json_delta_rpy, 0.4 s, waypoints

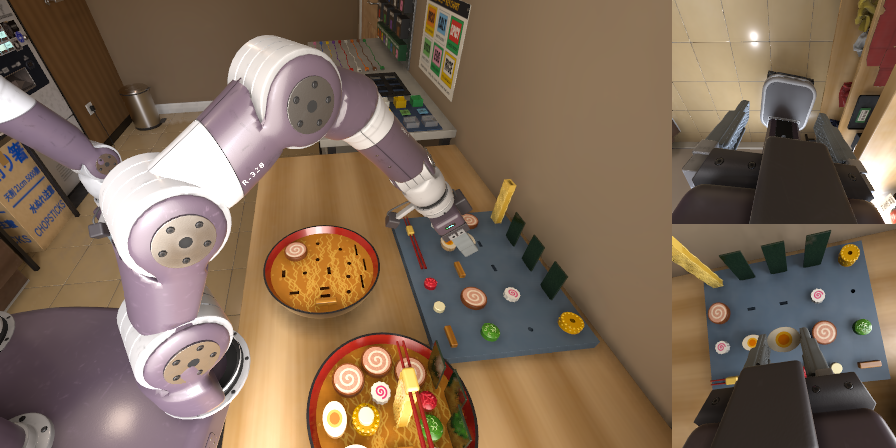R 365 -605 122, 12 -57 -81, -98 -20 0, 44. L 341 78 78, 0 0 -100, 0 -100 0, 94. Base. Camera -128 -409 594, 74 9 -67, 9 -100 -3

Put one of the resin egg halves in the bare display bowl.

{"right": {"position": {"x": -26.8, "y": 143.4, "z": 14.0}, "rotation": {"roll": 0.5, "pitch": 0.3, "yaw": -0.5}, "grip": 0.37}, "left": {"position": {"x": -0.1, "y": 0.0, "z": 0.0}, "rotation": {"roll": -0.1, "pitch": -0.1, "yaw": 0.0}}}
